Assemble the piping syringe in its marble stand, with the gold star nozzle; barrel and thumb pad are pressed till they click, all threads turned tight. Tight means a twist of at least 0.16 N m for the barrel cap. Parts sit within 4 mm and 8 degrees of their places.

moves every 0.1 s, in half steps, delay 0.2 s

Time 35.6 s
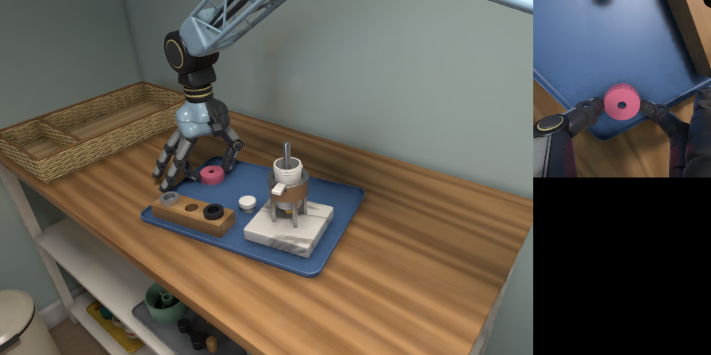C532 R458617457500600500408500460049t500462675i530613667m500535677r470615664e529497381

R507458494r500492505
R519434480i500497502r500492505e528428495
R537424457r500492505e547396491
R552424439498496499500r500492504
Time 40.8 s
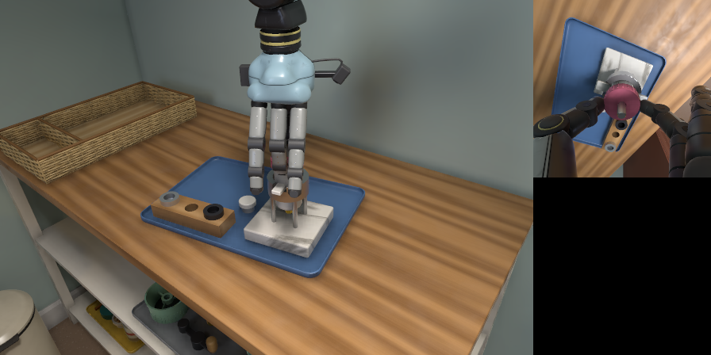C532 R501581406500600500473500404049t500462676i530608670m500535677r470595676e571433359

R502502496500608500500
R502502496500608500500
R500504496498608499500
R500502494498608499500
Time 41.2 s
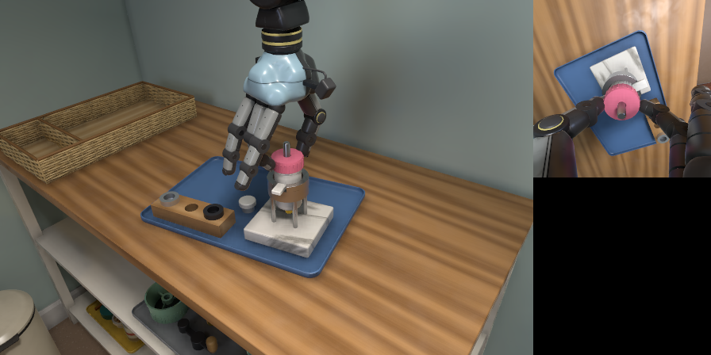C532 R501581406499600500409500458049t500462676i530608670m500534677r470595676e561430351

R500502494500608500500
R499504493500608500500
R499504493500608500500
R499504493498608499500
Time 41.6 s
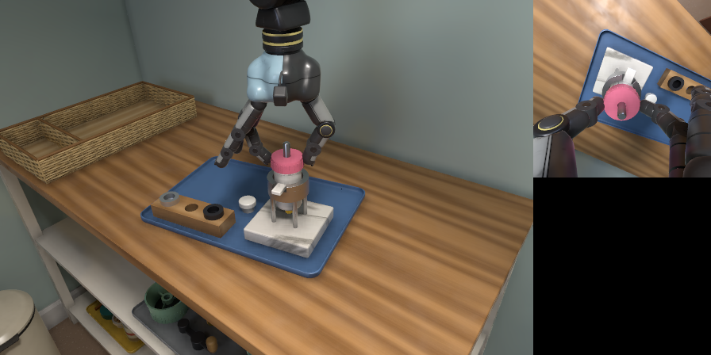C532 R501581406500600501403500524049t500462676i530608670m500535677r470595676e555429347

R497502492497606501500
R494504493499606502500
R494504493500608500500
R494504493500608500500
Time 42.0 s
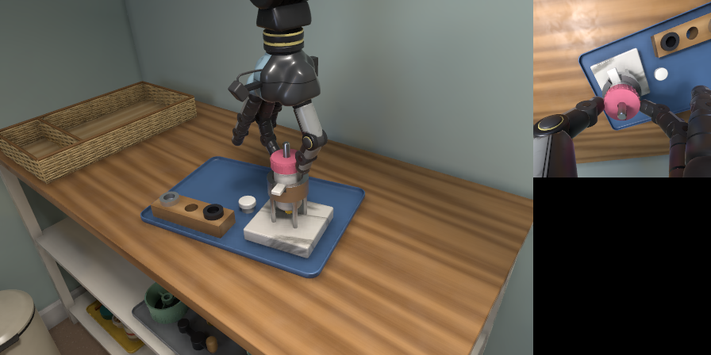C532 R502582406500600500454500589049t500462676i530608670m500535677r470595676e546429339

R493504495500608500500
R493502495500608500500
R493504497500608500500
R493504497499606502500
